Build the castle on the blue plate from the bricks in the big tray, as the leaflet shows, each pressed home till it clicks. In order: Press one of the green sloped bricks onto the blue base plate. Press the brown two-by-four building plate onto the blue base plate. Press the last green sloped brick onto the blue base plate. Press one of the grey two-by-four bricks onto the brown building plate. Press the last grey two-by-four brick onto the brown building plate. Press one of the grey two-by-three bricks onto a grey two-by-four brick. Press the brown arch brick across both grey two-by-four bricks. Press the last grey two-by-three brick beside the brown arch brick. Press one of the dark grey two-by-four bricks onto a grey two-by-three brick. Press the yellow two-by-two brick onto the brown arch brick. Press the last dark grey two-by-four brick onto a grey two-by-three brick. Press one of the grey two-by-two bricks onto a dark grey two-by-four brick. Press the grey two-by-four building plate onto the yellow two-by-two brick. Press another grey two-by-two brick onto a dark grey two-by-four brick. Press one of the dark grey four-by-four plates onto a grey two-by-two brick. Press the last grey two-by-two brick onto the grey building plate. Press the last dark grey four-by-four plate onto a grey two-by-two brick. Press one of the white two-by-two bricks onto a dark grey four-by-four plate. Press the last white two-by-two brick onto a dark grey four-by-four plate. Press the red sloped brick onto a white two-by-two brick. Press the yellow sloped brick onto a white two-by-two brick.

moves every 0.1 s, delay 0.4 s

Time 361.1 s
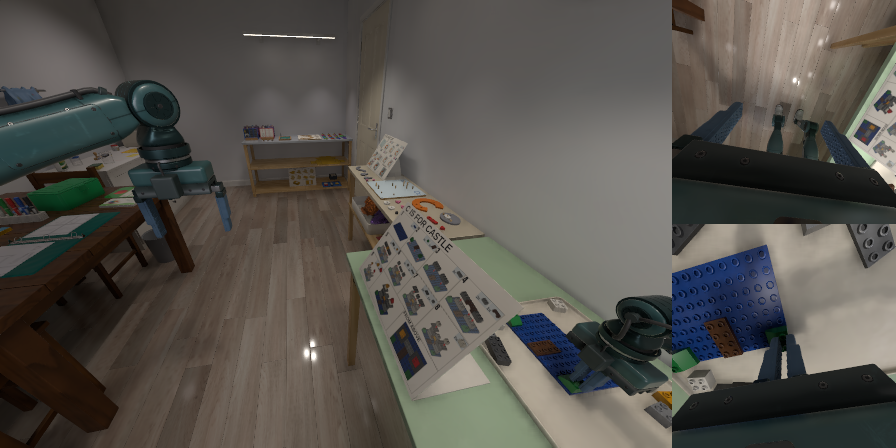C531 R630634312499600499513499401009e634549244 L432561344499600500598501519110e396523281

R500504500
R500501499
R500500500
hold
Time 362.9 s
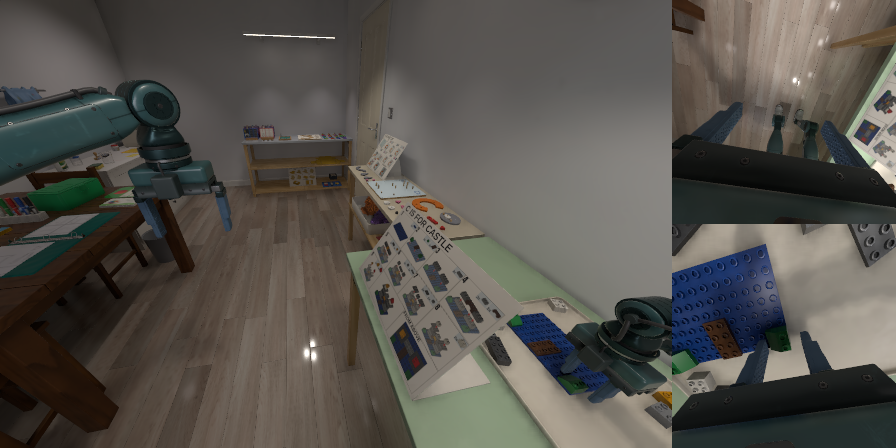C531 R630634312499600499512499401046e634549244 L432561344499600500598501519110e396523281

hold
hold
B496500500
B487500500
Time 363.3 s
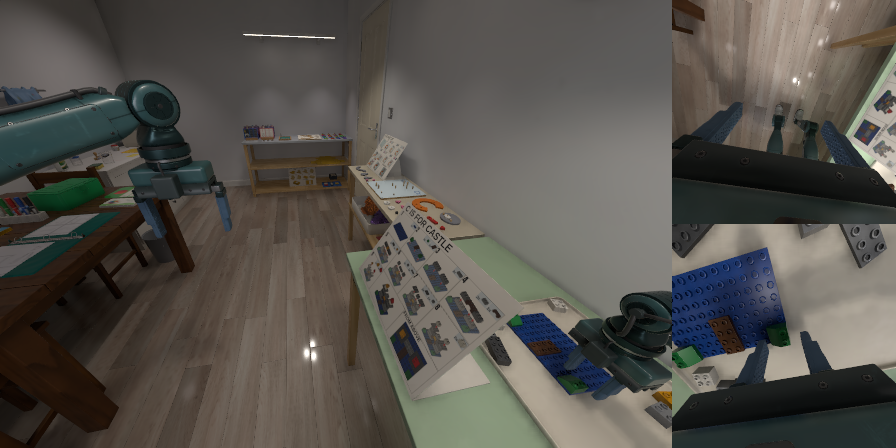C531 R630631312499600499512499401046e634549243 L432561344499600500598501519110e396523281

B475500500
B462499500
B451499501
B444499501
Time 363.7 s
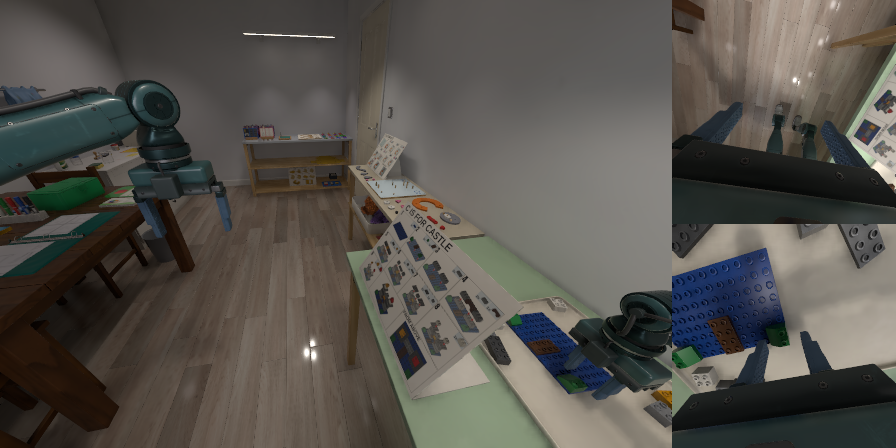C531 R630631312499600498512499401046e634549243 L432561344499600499598501519110e396523281

B440500500
B440500500
B441499501
B446499501
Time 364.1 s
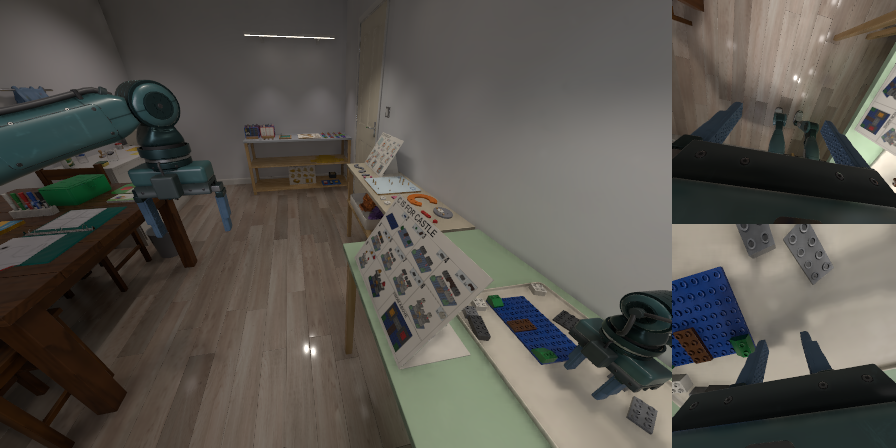C531 R630631312499600499512499401046e633549246 L432561344499600499598501519110e395523284

B454499500
R499500501 B465500500
B477500500
B490500500
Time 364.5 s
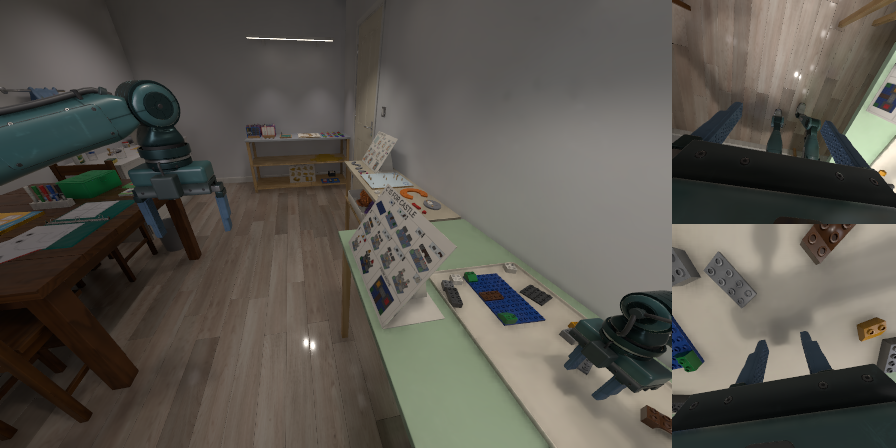C531 R630631312499600499512499401046e634549243 L432560345499600500598501519110e396523281

hold
hold
R499497499500500499500 B499500500
R497493494501500499500
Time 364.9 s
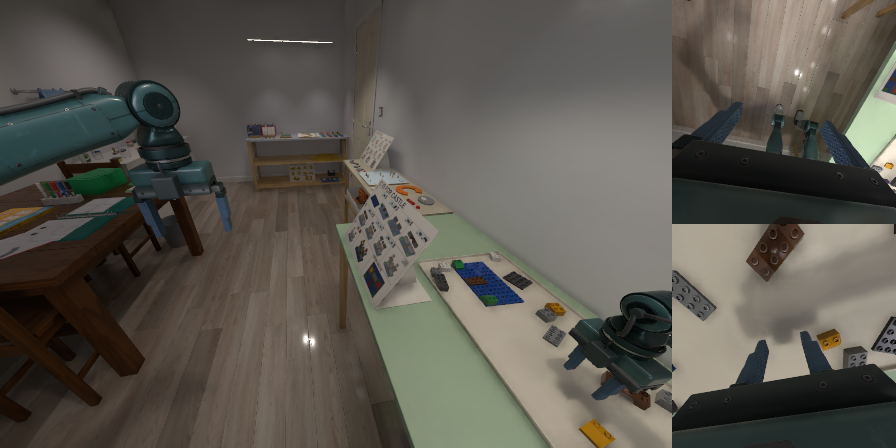C531 R630631312499600499512499401046e634549244 L432560345499600500598501519110e396523282

R491490482
R483489471
R477492463
R474497457e490502458
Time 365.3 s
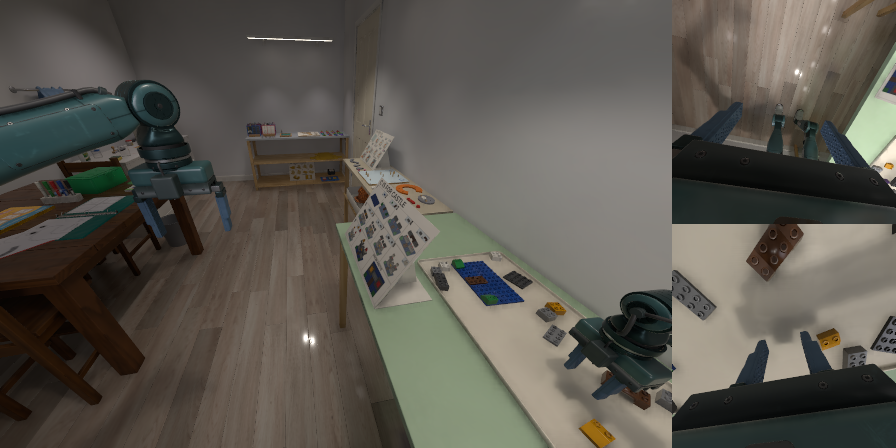C531 R629630312500600499512499401046e634549242 L432561344499600500598501519110e396523281

R474502455
R476505458
R481509468
R488512481
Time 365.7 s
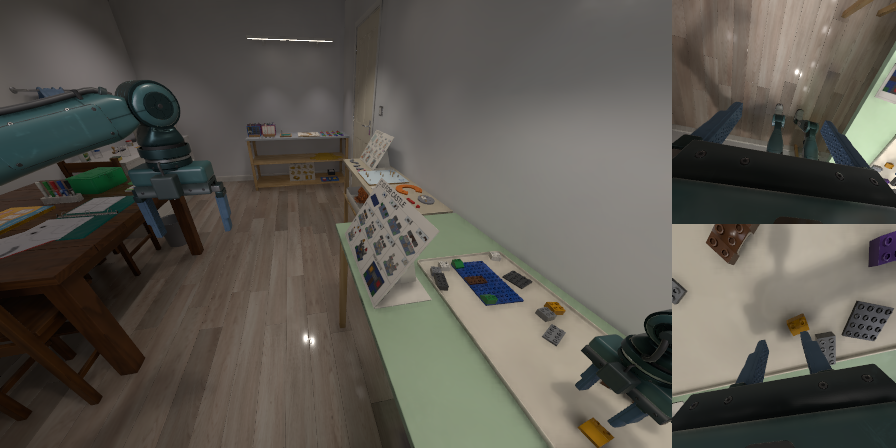C531 R621626298500600500513500401046e632549229 L432561344499600500598501519110e396523281

R494513490
R498510497
R501506500
Re500503500
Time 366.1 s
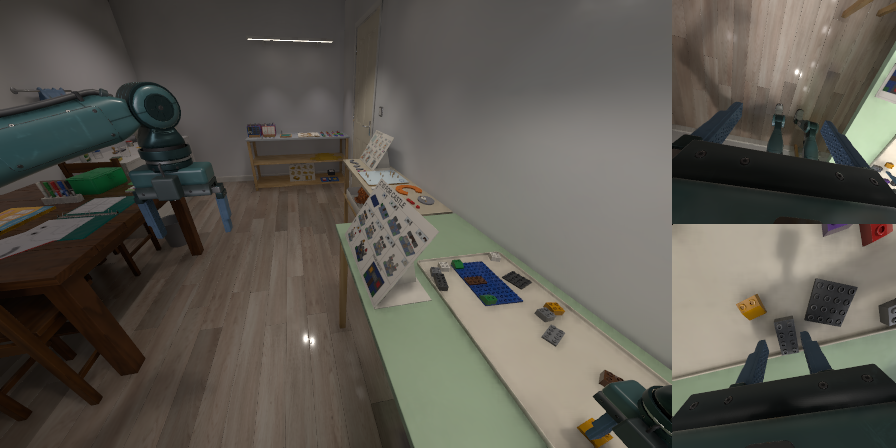C531 R612630282500600500512500401046e627548214 L432561344499600500598501519110e396523281

hold
hold
hold
hold
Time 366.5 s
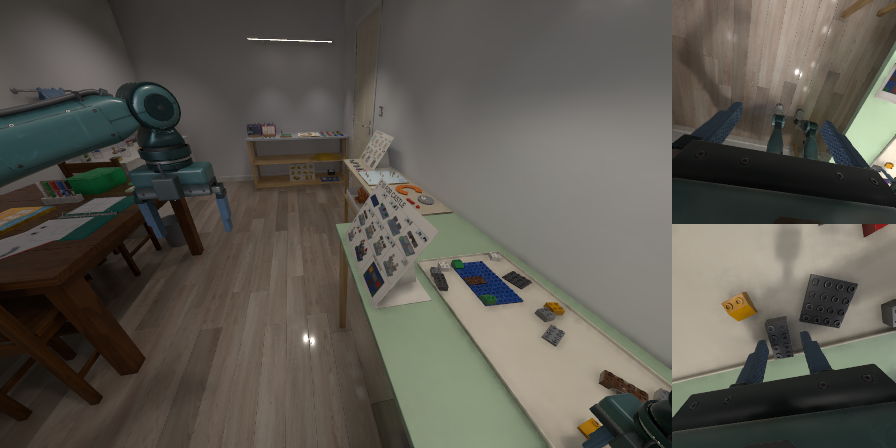C531 R611633280500600500512500401046e627548213 L432561344499600500598501519110e396523281

hold
hold
R500500501
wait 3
R496503503501502500500
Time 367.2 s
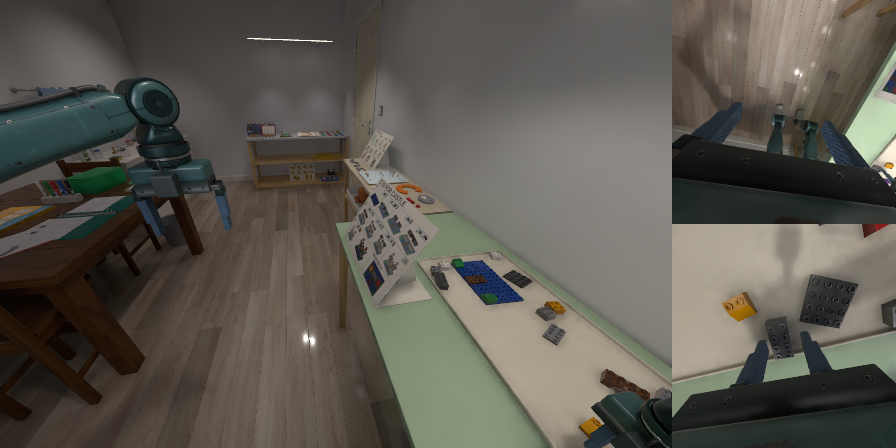C531 R611632280500600500512500401046e627547213 L432560344499600500598501519110e396523281

R493507505501504500500
R495510504
R499511502
R500510500
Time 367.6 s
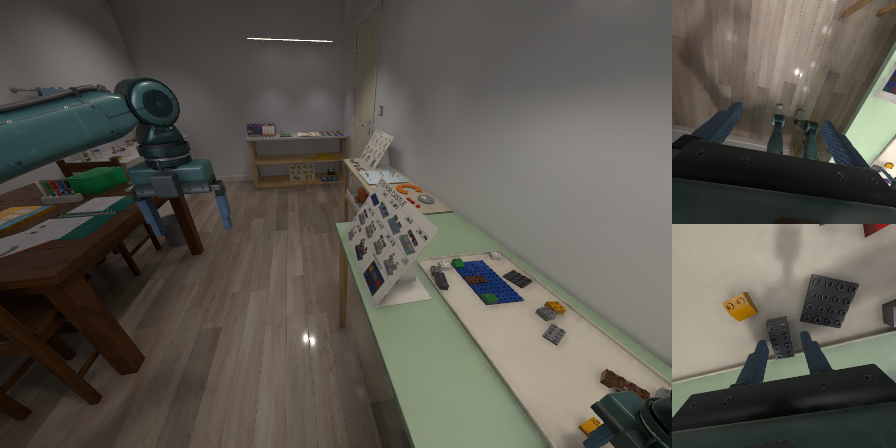C531 R611632281500600500512500401046e627547213 L432560344499600500598501519110e396523281

R500508500
R500505500
R500503500
R500502500
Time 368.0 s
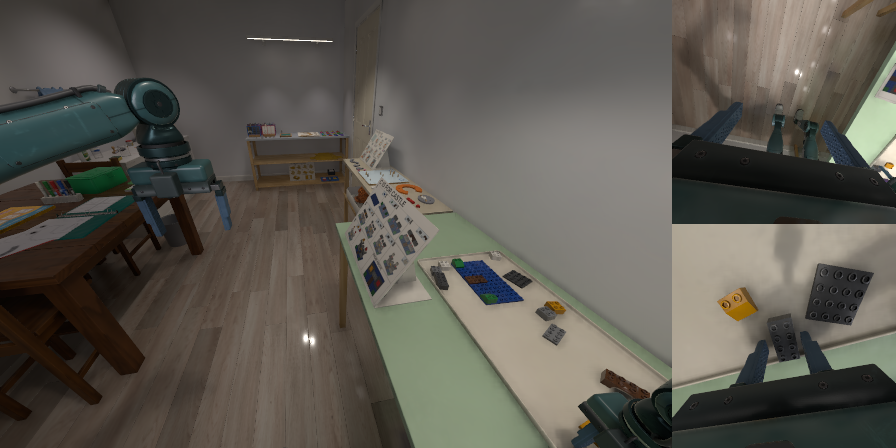C531 R610637282500600500509500400046e628549216 L432560344499600500598501519110e396523281

hold
hold
hold
R500500500500500500460
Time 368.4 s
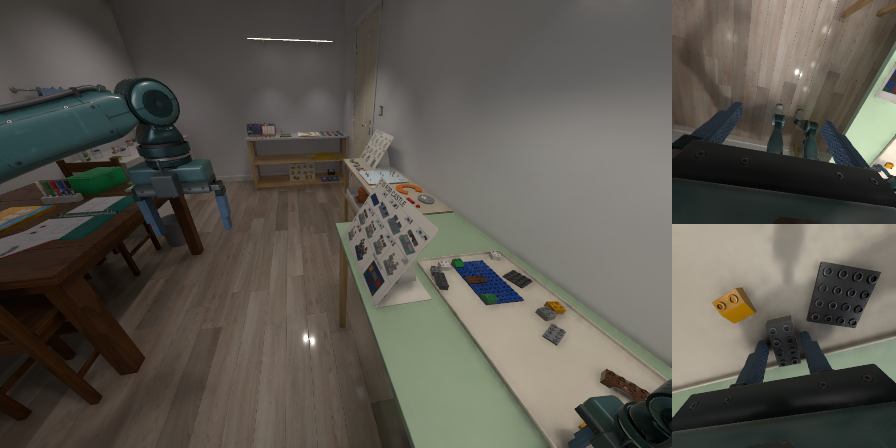C531 R610639282500600500509500400046e629549218 L432560344499600500598501519110e396523281

R500500500500500500460
R500500500500500500460
R500500500500500500467
hold
hold
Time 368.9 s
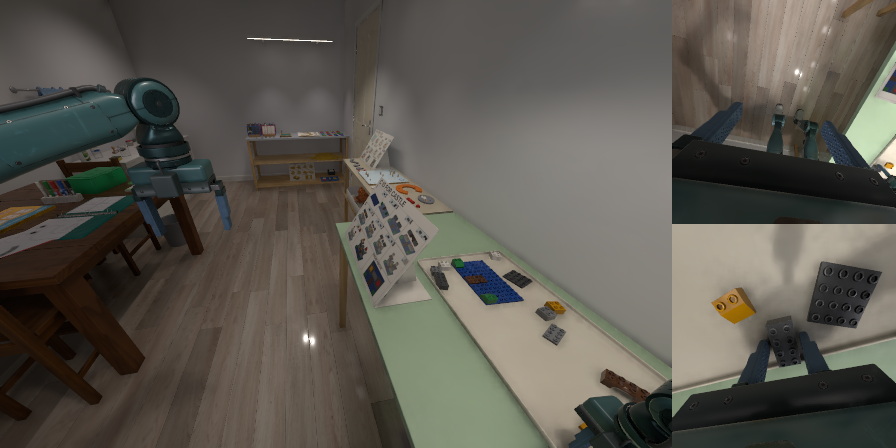C531 R610639282500600500509500400038e629549218 L432560344499600500598501519110e396523281

R500496500
R500491500e497502493
R500487499
R500486500
R500490500
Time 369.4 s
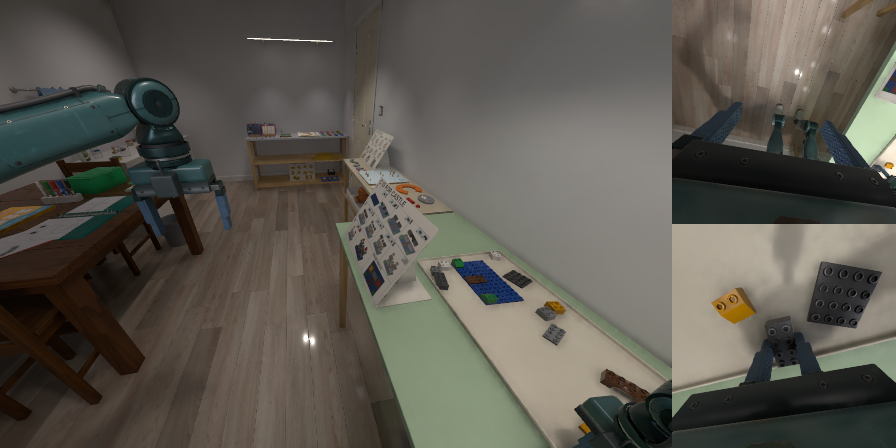C531 R610639282500600500509500400030e629549218 L432560344499600500598501519110e396523281

R500496500
R500499500
hold
hold
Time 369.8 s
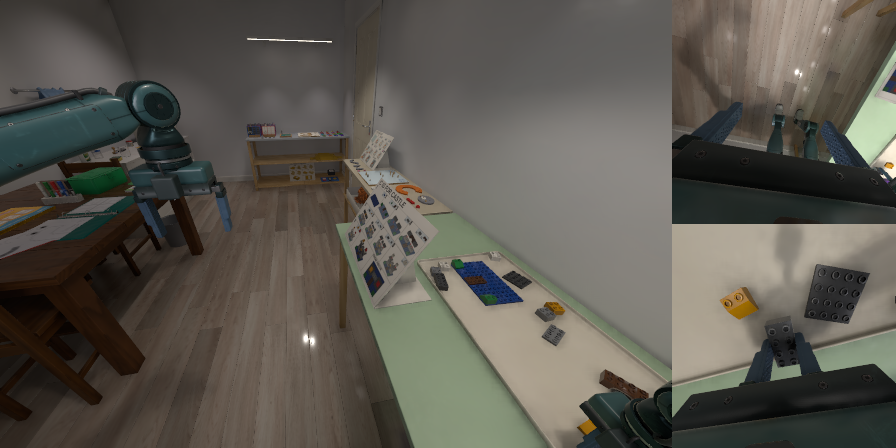C531 R610634282500600501509501400030e627549215 L432561344499600500598501519110e396523281

B503500500
B513500500
B526501500
B538501499
B548501499
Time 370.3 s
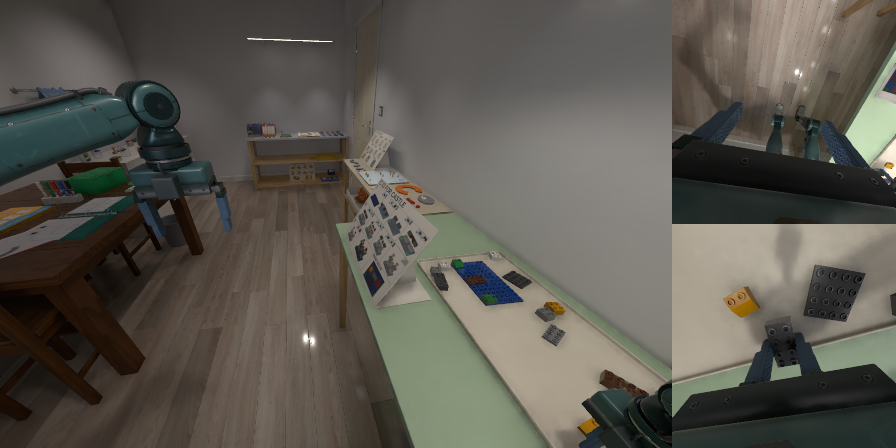C531 R610633282500600501509501400030e627549215 L432561344499600500598501519110e396523281

B555501499
B560501499
B561501499
B559501499
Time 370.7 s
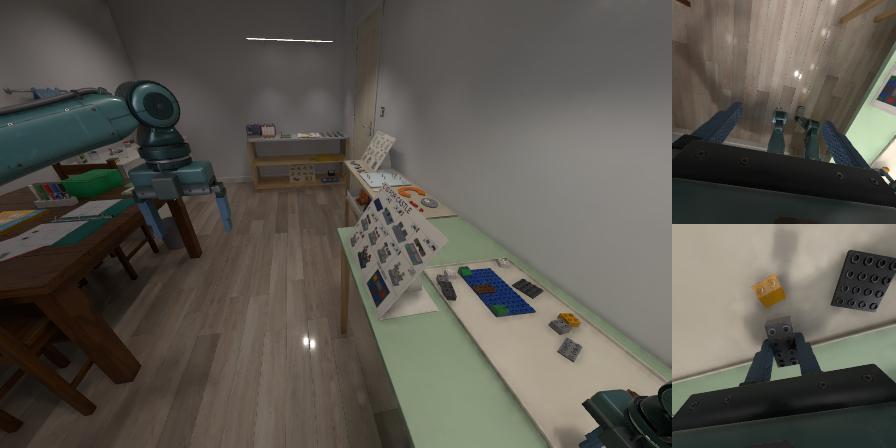C531 R610633282500600501509501400030e628549212 L432561344499600500598501519110e397523278

B554501499
B547501499
B537501499
B525501500
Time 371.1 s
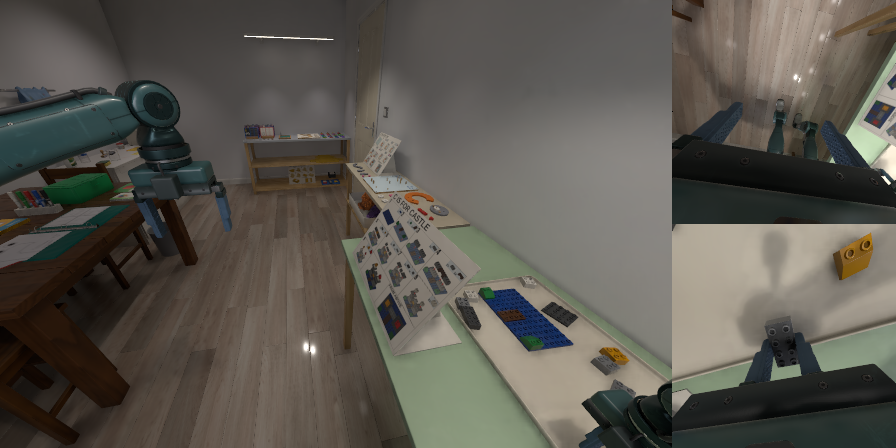C531 R610633282500600500509500400030e627549214 L432561344499600500598501519110e396523280

B511500500
hold
hold
hold
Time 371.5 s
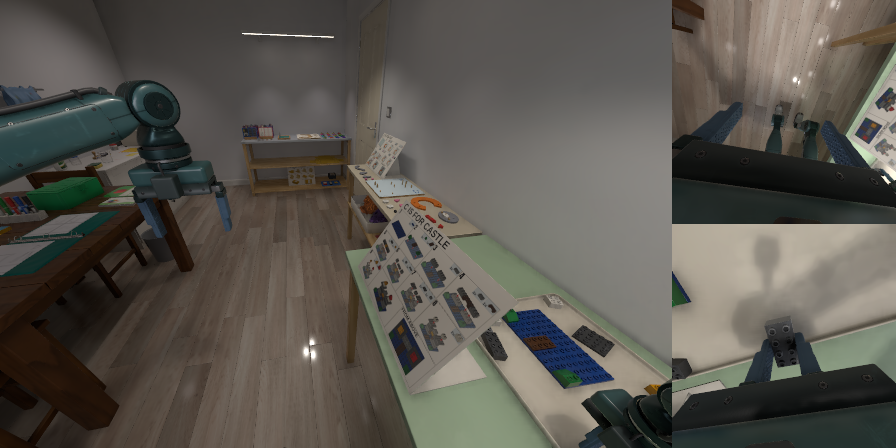C531 R610633282500600500509500400030e628549214 L432561344500600499598501519110e396523280

hold
hold
hold
R501497501500498500500
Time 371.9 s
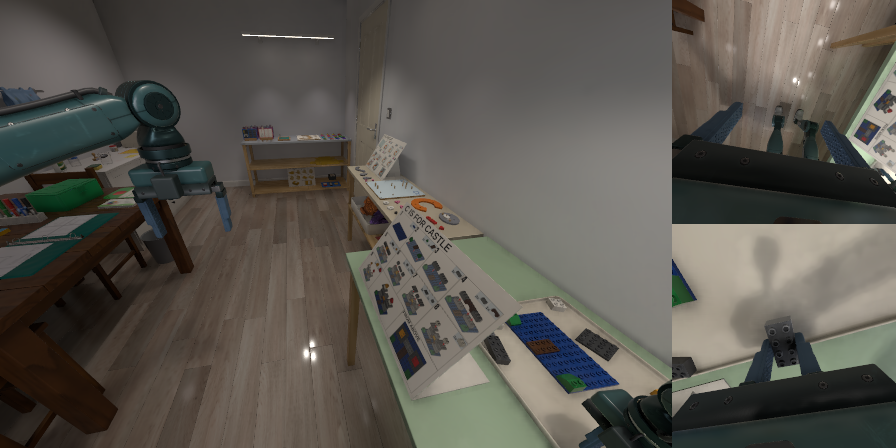C531 R609634282500600501509501400030e627549215 L432561344499600500598501519110e396523281

R502494505499496500500
R505491513499491500500
R509490520500486500500
R512492524500483500500
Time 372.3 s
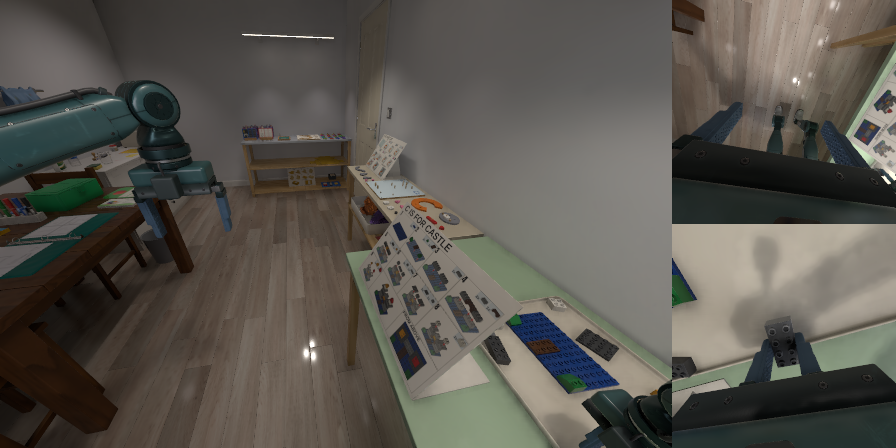C531 R610633282500600500509500400030e627549215 L432561344499600500598501519110e396523281

R512495525500483500500
R512497526500483500500e506504522
R512499527501482500500
R512500526501482500500
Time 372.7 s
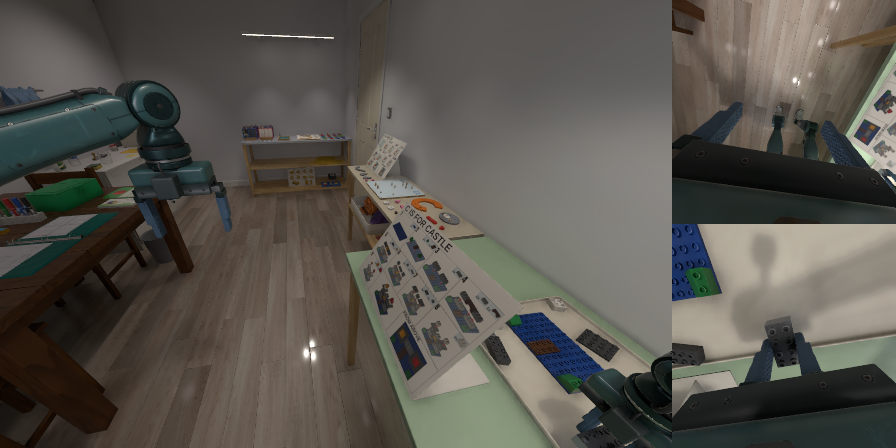C531 R612629289500600500526500403030e629548219 L432561344499600500598501519110e396523281

R512500526500483499500
R512500526500483499500
R512499526500482500500
R512499526501482500500
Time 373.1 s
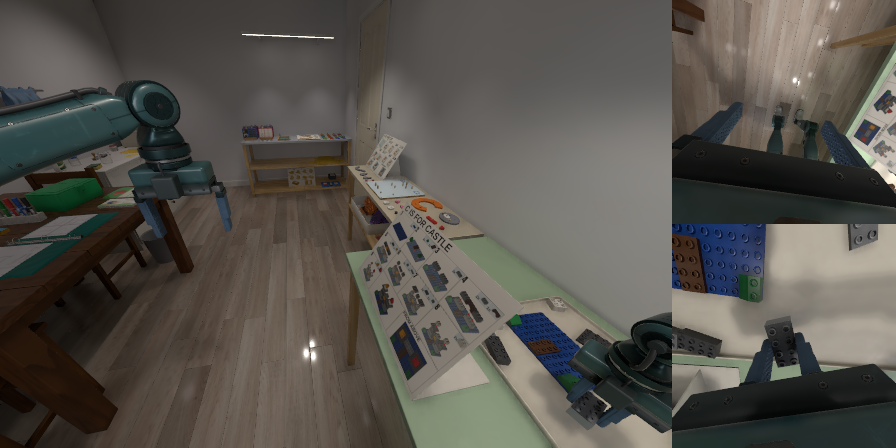C531 R618628302499600500554500416030e633549232 L432561344499600500598501519110e396523281

R512500526501483500500
R512500525500483500500
R512500526500482499500
R512500526500482499500
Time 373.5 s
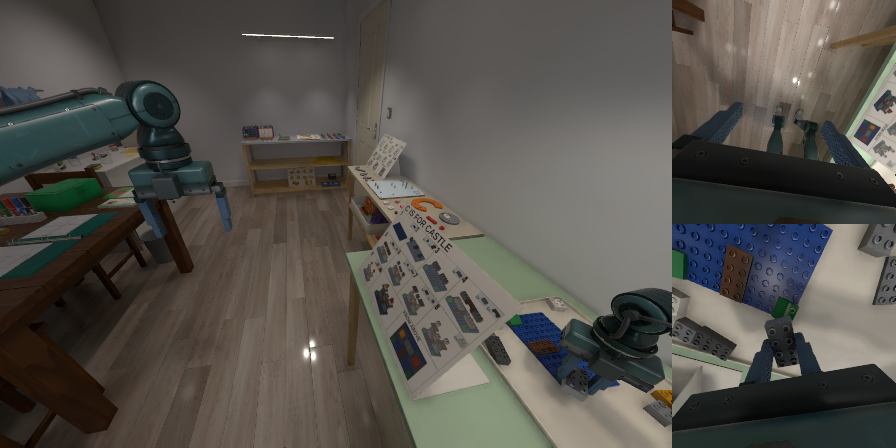C531 R623628312500600500573500431030e634548241 L432561344499600500598501519110e396523281

R512499526500483500500
R512499526501483500500
R512500526501482499500
R512500526500482499500
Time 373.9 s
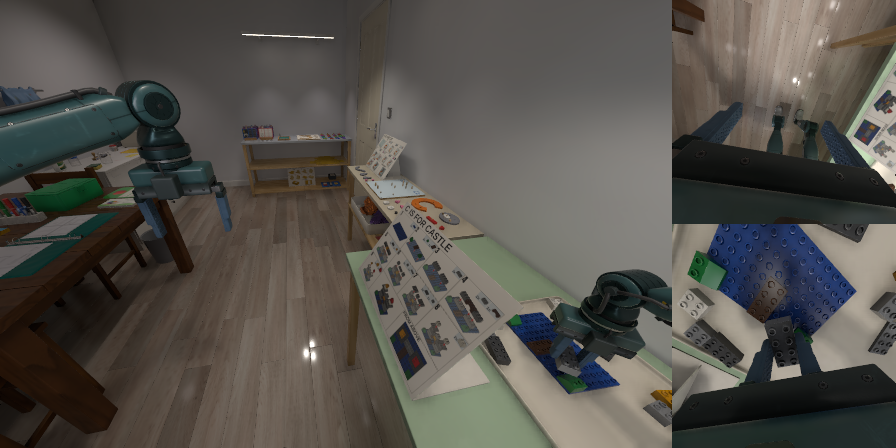C531 R628628324500600500588500453030e633547252 L432561344499600500598501519110e396523281

R512501526500482500500
R513502526500483500500
R512503525500483499500
R510507522501485499500
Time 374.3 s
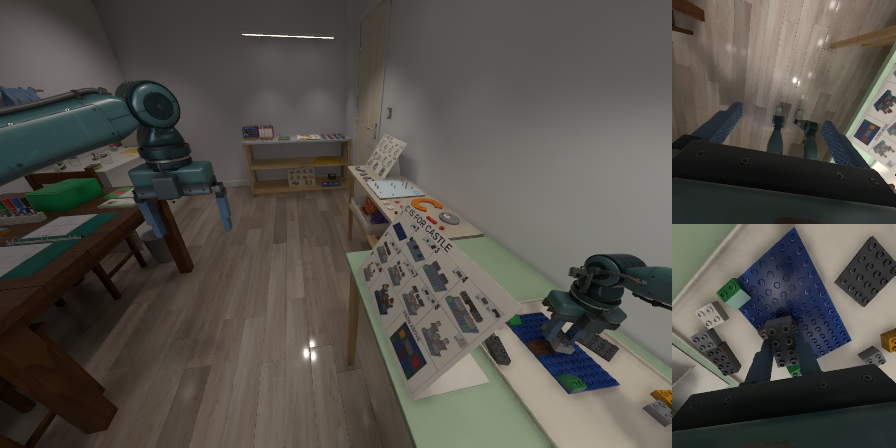C531 R633628335500600500598500479030e632546264 L432561344499600500598501519110e396523281

R508511516501488500500e490502523
R505511509500493500500
R502508503
R500506500
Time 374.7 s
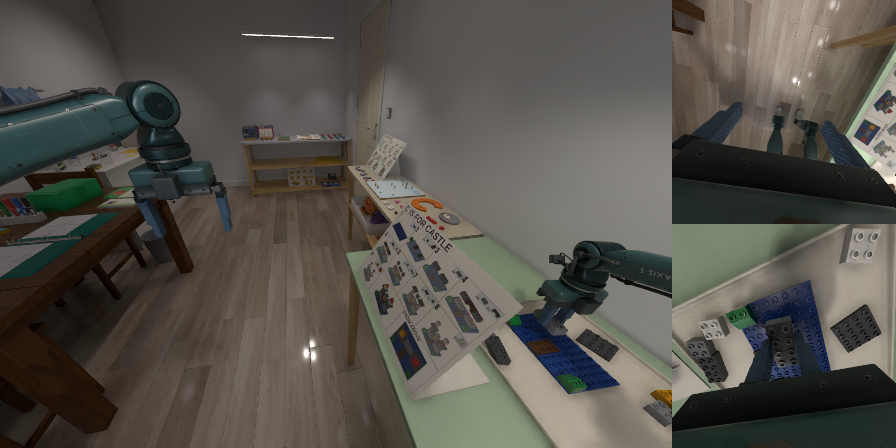C531 R639630348500600500600500507030e626547279 L432561344499600500598501519110e396523281

hold
hold
hold
hold
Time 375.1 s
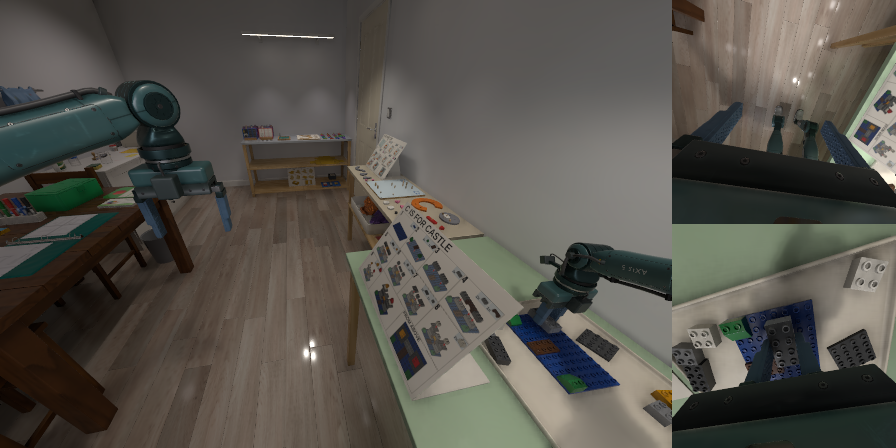C531 R640634350500600500599500514030e624548284 L432561344499600500598501519110e396523281

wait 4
R500500499
hold
hold
hold
R501504497500499501500
R502507494499499501500
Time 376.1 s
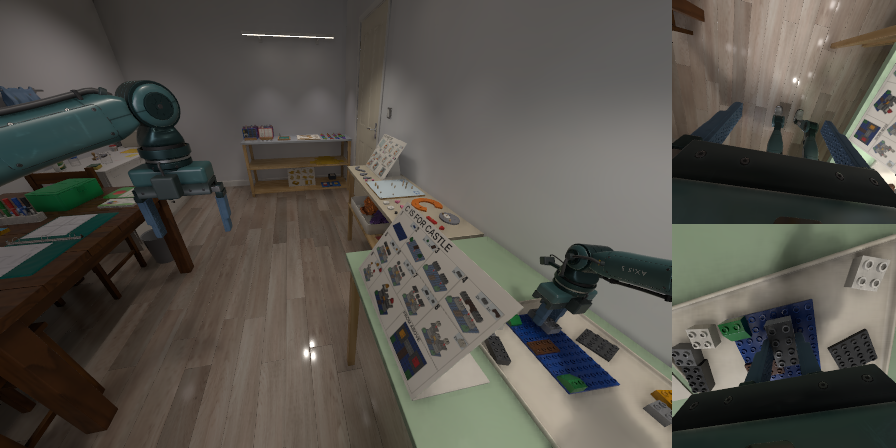C531 R640634350500600500599500514030e624548284 L432561344499600500598501519110e396523281

R502506495
R501504498
R500503500
R499503500
R500502500
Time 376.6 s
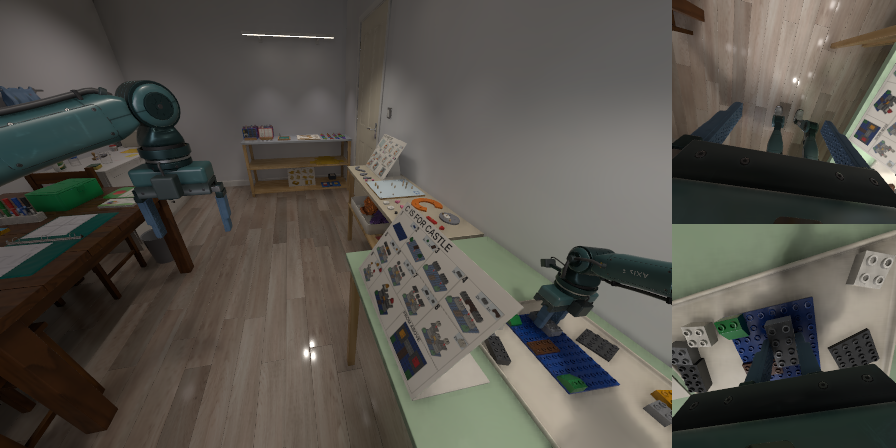C531 R641636349499600499599501514030e624548283 L432561344499600500598501519110e396523281

hold
hold
hold
hold
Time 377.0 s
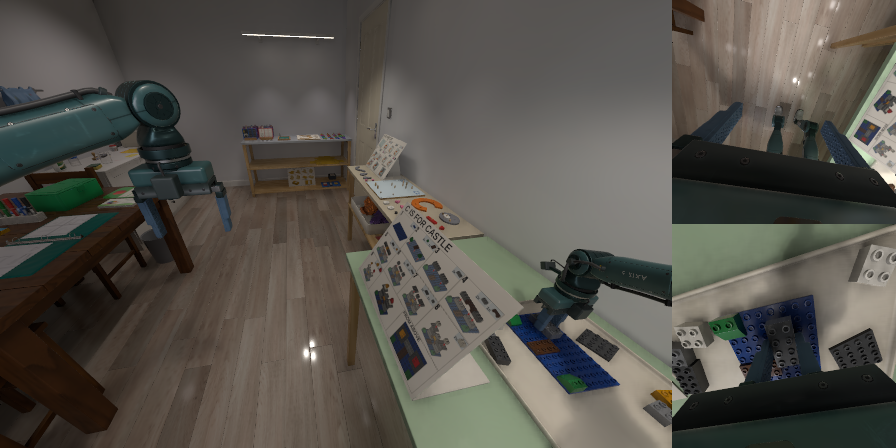C531 R641637348499600499599501514030e624549284 L432561344499600500598501519110e396523281

R500501501
R500502502
R499506501
R500509500
R500513500
R500515499
R500513499
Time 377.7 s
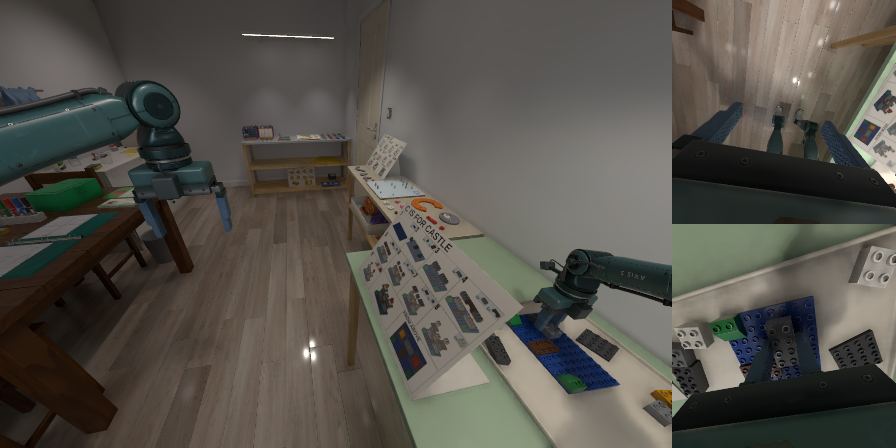C531 R641638349499600499599501514030e623549284 L432561344499600500598501519110e396523281

R500512499
R500507500
R500502500
R500500500
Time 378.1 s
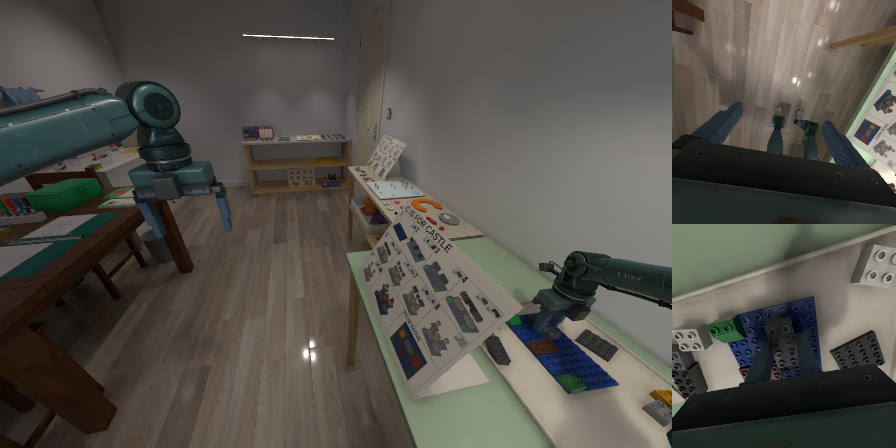C531 R641639349499600500599501514030e623550285 L432561345500600500598500519110e397523281

hold
hold
hold
R500500500500500500510
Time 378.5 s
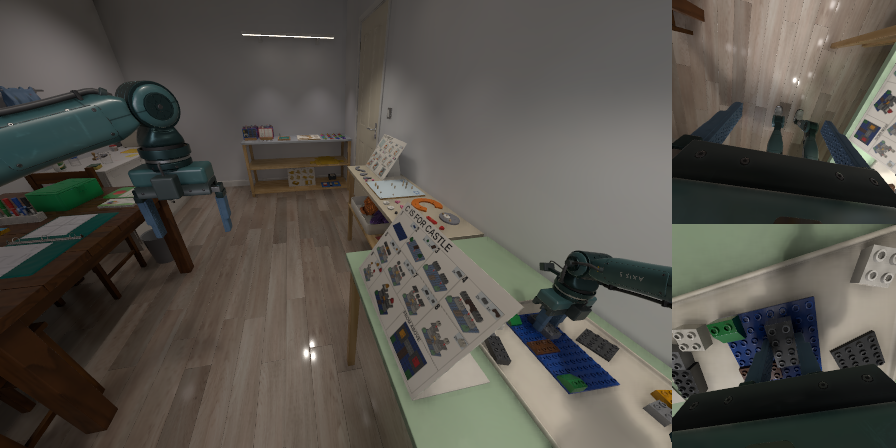C531 R641638349499600500599501514030e623549284 L432561344499600500598501519110e396523281

hold
hold
hold
hold
R499495500
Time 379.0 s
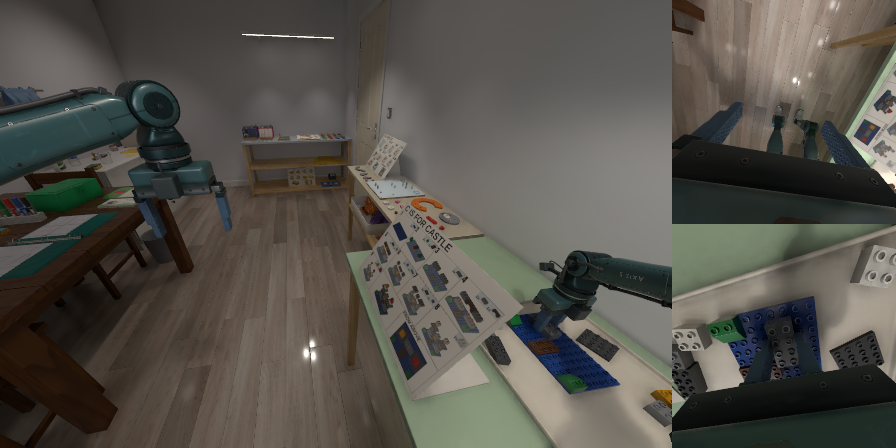C531 R641638348499600500599501514039e623549284 L432561344499600500598501519110e396523281

R499489500
R500484499
R501482499
R500489500
hold
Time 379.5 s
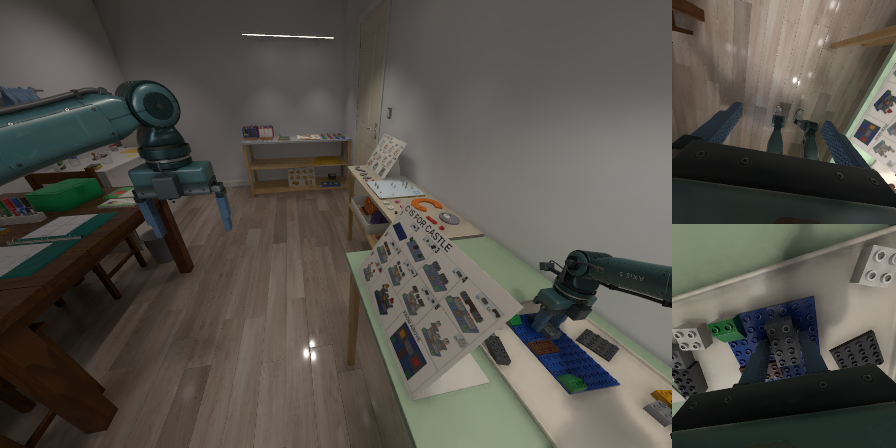C531 R640637349499600500599501514040e624549283 L432561344499600500598501519110e396523281

R500500500
hold
B499500500
B494500500
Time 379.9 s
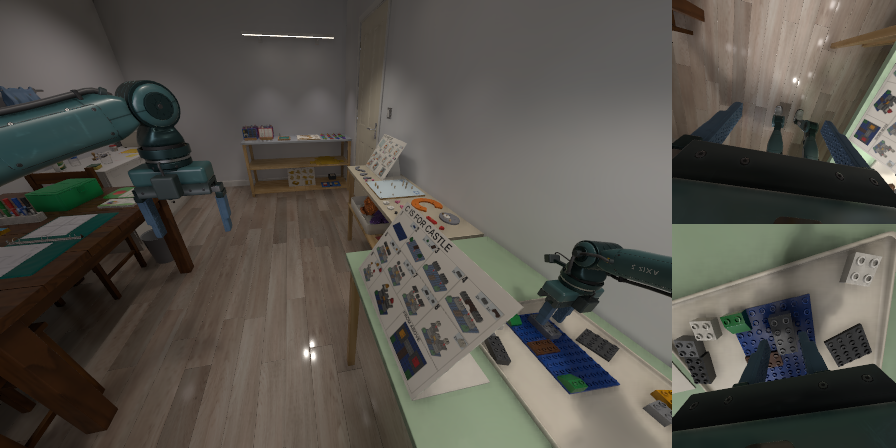C531 R641631348499600500599501514040e625547281 L432561344499600500598501519110e396523281

B484500500
B472500500
B462500500
B454500500
B446499500
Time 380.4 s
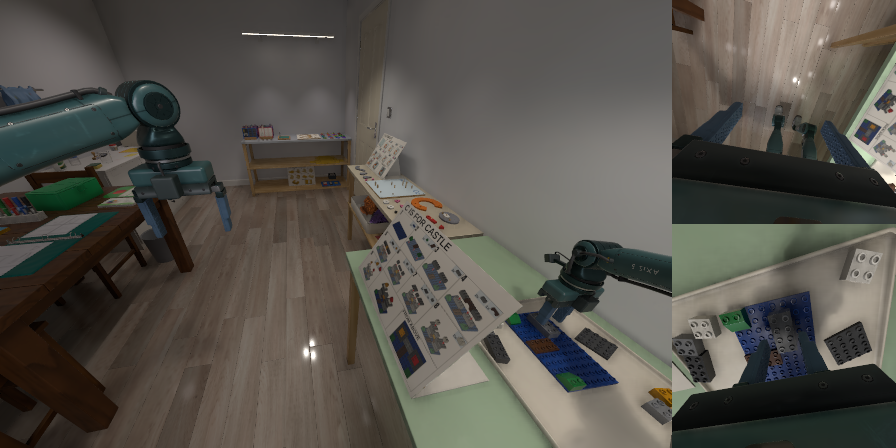C531 R641631348499600499599501514040e625547281 L432561344500600499598501519110e396523281

B440499500
B437500500
B436500500
B437499500
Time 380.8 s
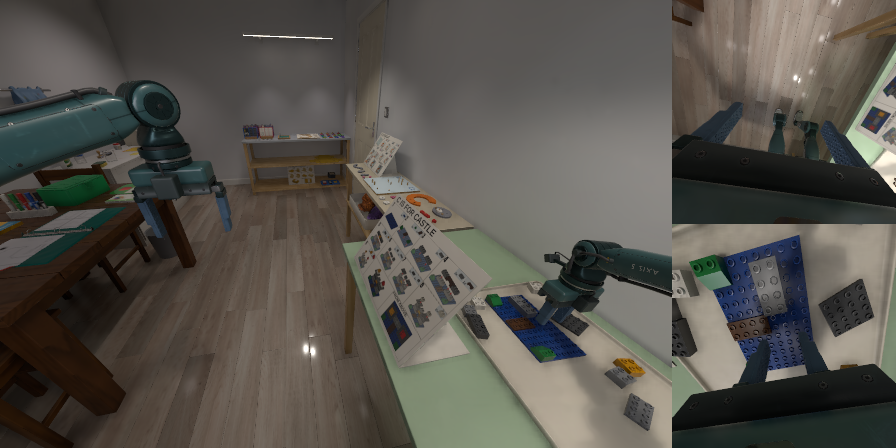C531 R641631348499600499599501514040e625547284 L432561344500600499598501519110e396523284

B440499500
B444500500
B450500500
B458500500
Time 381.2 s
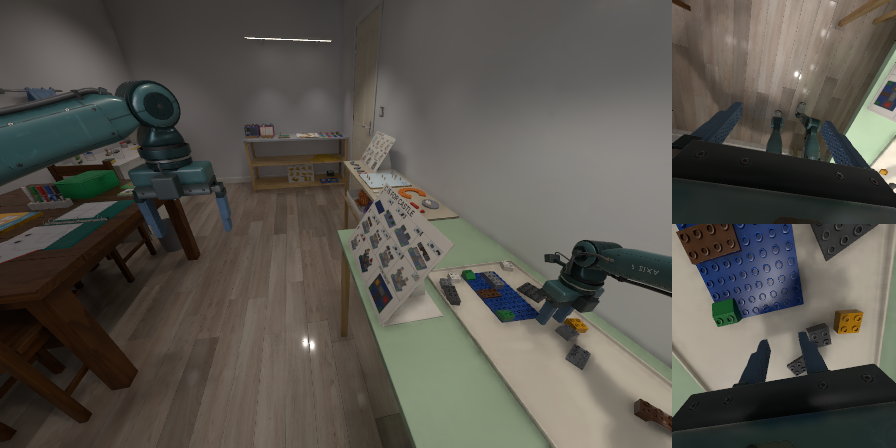C531 R641631348499600499599501514040e624547285 L432561344500600500598501519110e395523284

B468500500
B479500500
B489500500
hold
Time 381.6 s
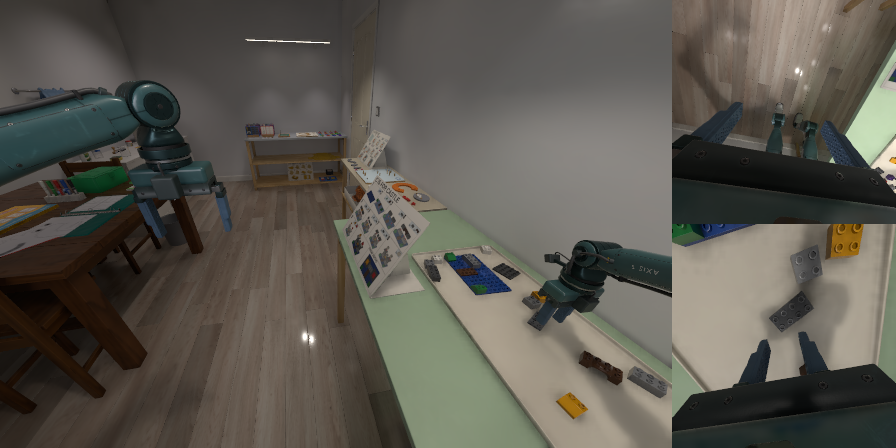C531 R641631349499600500599501514040e625547284 L432561345499600500598501519110e396523284

hold
hold
hold
hold
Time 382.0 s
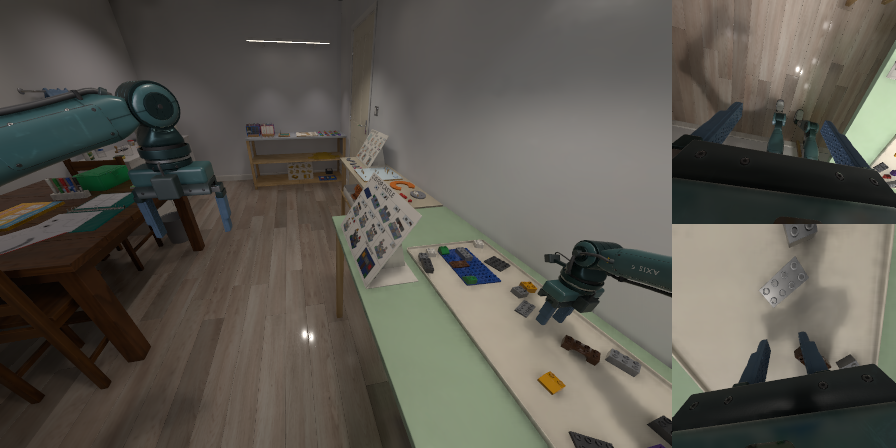C531 R641631349499600500599501514040e625547281 L432561345499600500598501519110e396523281

hold
hold
R500497499500501500500
R502494495501502499500
